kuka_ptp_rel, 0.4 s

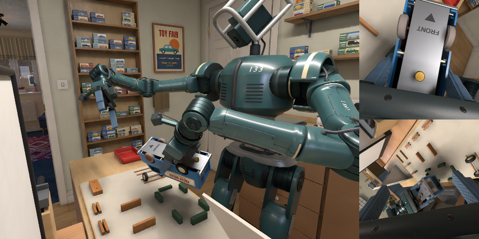R joints 78 60 -64 87 -62 75 61, 525 -242 260, 17 69 -70, -52 -54 -66, 110. L joints 64 31 -66 100 -83 69 -6, 430 -18 154, -13 -67 -73, -88 -26 40, 78. Torso joints 445. Base. Camera 773 432 390, -63 -75 -21, -76 64 -2

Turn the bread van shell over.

L: PTP_REL {A1 1.00, A2 -1.34, A3 -4.98, A4 2.02, A5 -8.24, A6 1.96, A7 -15.99}
L: GRIP(68.0)
